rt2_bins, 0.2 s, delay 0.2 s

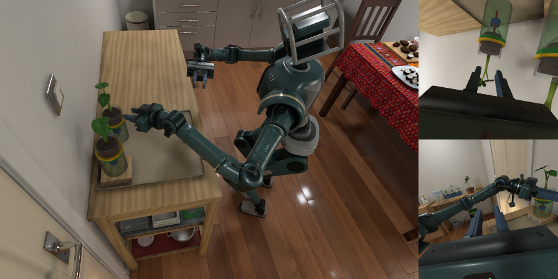R 385 244 266, -27 96 -1, 96 27 1, 26. L 584 436 210, 92 -20 -35, 23 97 2, 32. Base. Camera 166 988 870, 13 -63 -77, -95 -29 8

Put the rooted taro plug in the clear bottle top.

1 128 128 128 128 128 128 195 128 128 128 128 128 128 182 128 128 128
